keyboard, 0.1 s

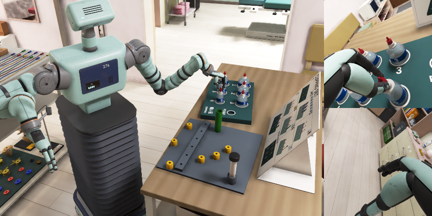R -405 693 792, 0 100 0, 59 0 -81, 81, tips 13 -10 103, 18 89 104, 3 90 105. L 288 818 1476, 14 98 -17, -95 9 -30, 3, tips 13 -28 104, 13 -50 105, 5 -38 53. Base. Camera 925, -2 53 85, 100 3 0

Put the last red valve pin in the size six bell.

L> x3
